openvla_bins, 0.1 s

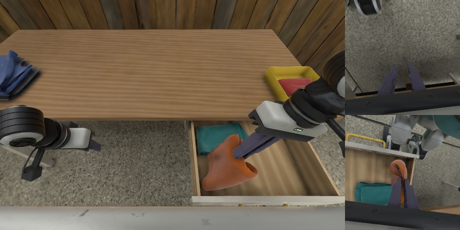R 182 103 395, -31 62 72, -95 -18 -25, 8. L -282 114 519, 0 36 93, -100 1 0, 31. Base. Head 0 55. Camera 1251, 0 -58 -81

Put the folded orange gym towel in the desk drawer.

135 130 131 128 128 129 11 128 128 128 128 128 128 61 128 128 128 128 128
